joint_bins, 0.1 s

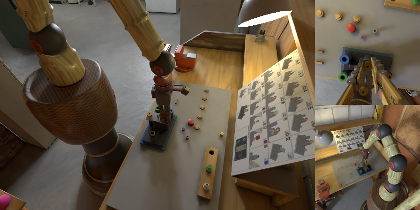R joints 42 13 41 98 0 28 166, 396 -327 918, 0 0 -100, -48 -88 0, 22. Torso joints 291. Base. Camera 244 -775 1522, 17 65 -74, 94 -34 -8

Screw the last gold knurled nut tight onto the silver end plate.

128 128 128 128 128 128 128 71 128 128 128 128
